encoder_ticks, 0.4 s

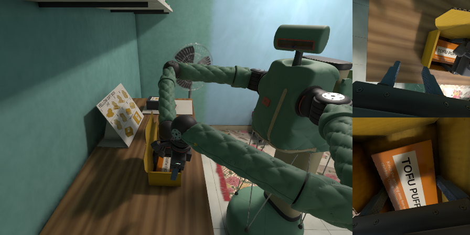R joints 98 23 -111 101 92 -72 7, 747 29 20, 3 -2 -100, 94 -35 4, 108. L joints 83 54 -76 108 91 -85 34, 771 238 171, 10 -22 -97, -34 -92 17, 50. Torso joints 584. Base. Camera 939 815 689, -26 -86 -44, -96 29 0
3167,2306,784,3195,3093,1234,2130,108,2997,2660,1180,3279,3085,1077,2439,50,584,0,0,2048

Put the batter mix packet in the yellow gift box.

3174,2308,789,3198,3099,1228,2129,107,2996,2660,1180,3279,3085,1078,2439,50,585,0,0,2048
